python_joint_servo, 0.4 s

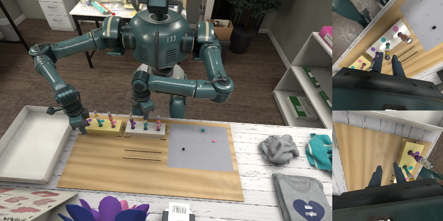R joints 83 62 -84 106 -93 90 110, 442 -299 941, 0 0 -100, -91 -41 0, 32. L joints 88 10 -87 103 -91 93 -141, 360 -39 965, -1 0 -100, 81 59 -1, 25. Torso joints 392. Base. Camera 886 74 1647, -64 -2 -77, -6 100 3
right.servo_j([1.448, 1.080, -1.474, 1.854, -1.630, 1.578, 1.925])
right.gripper.move(0.032)
left.servo_j([1.533, 0.169, -1.513, 1.799, -1.589, 1.626, -2.455])
left.gripper.move(0.025)
torso.move(0.392)
base.move(0.000, 0.000, 0.000)

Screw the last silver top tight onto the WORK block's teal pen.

left.servo_j([1.527, 0.173, -1.504, 1.806, -1.594, 1.629, -1.474])
